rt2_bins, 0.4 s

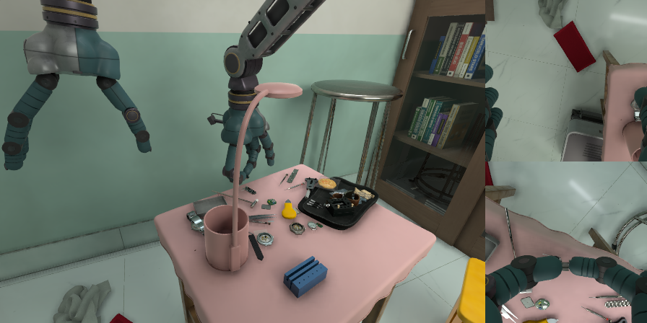R 859 -105 33, 4 -4 -100, 64 -76 5, 8, tips 0 -20 208, 37 131 229, 0 16 211, -37 131 229. L 813 289 220, -2 14 -99, 15 -98 -14, 202, tips 0 119 232, 37 -117 235, 0 -117 234, -37 -117 235. Camera 225 159 444, 82 -33 -46, -37 -93 1

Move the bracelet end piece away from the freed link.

0 129 113 127 129 129 184 255 128 128 128 128 130 127 128 128 128 128 131 127 128 128 128 128 128 128 0 128 128 128 128 128 128 128 128 128 128 128 128
